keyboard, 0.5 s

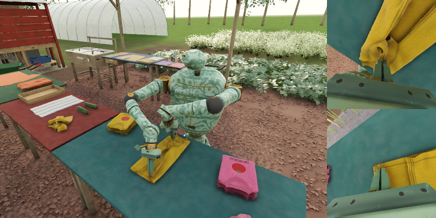R -84 739 656, -2 83 -55, -76 34 55, 2. L 49 702 908, 23 97 9, -94 20 28, 3. Base. Camera 786, -1 48 88, 100 2 0

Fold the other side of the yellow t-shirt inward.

R> a8 f13 w6 k2 l3 x2 L> a15 f30 w14 k5 q7 x1
